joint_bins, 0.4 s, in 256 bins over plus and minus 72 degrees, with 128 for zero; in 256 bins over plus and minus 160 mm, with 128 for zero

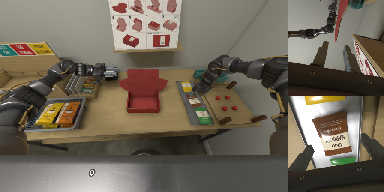R joints 90 40 -121 71 -61 9 -66, 580 -424 925, 0 0 -100, 17 -99 0, 106. L joints 61 42 -59 70 -49 54 38, 609 183 1128, 1 -100 -7, 100 1 1, 34. Torso joints 848. Base. Head 0 54. Camera 123 0 1534, 59 0 -81, 0 -100 0

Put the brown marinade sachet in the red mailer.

125 128 128 127 130 127 128 236 128 128 128 128 128 128 128 78 128 128 128 128 128 128
